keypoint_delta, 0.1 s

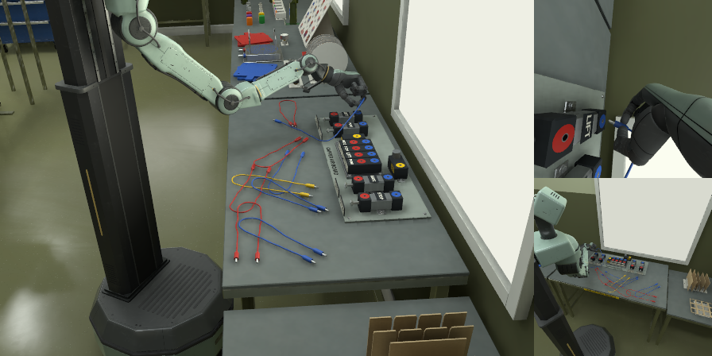R 333 813 1906, 57 66 -50, 71 -8 70, 0, tips 23 42 129, 26 67 131, 8 54 75, -14 52 67. Base. Camera 906, -2 51 86, 100 4 0

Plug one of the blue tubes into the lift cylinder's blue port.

R500502500500498500500498500t501508496i501492496m500500500r500500501 B500500500
